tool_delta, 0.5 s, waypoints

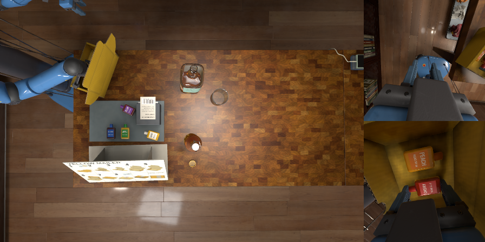R -445 1152 280, 5 99 14, 94 0 -33, 79. L -476 1053 565, 20 98 -1, -2 -1 -100, 35. Base. Camera 1175, 1 100 2, 100 -1 0

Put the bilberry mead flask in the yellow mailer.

R500500501500500500510 L500500500 B500500500
